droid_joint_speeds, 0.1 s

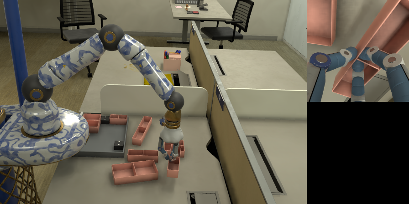R joints -15 50 -23 92 25 43 -15, 570 -8 841, 0 0 -100, 100 -7 0, 1, tips 0 -9 147, 7 4 146, -7 4 146. Torso joints 553. Base. Camera 519 -1142 1664, -2 89 -45, 100 4 4

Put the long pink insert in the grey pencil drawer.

[-0.10, -0.15, -0.01, 0.14, -0.06, 0.00, 0.01, 1.00, 0.000, 0.000, 0.000, 0.000, 0.000, 0.000, 0.000, 0.000, 0.000, 0.000, 0.000, 0.000, 0.00]
